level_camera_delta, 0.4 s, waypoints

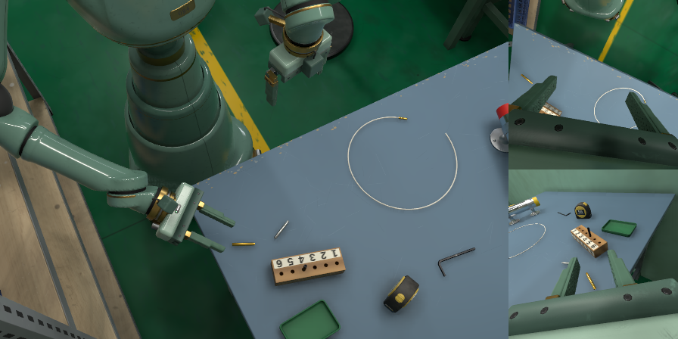R -42 970 306, 88 35 -33, -34 -2 -94, 45. L 98 833 576, 0 100 0, 78 0 63, 110. Camera 1079, 2 91 42, 100 -2 0

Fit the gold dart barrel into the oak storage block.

R516516506505465541500 L500500500
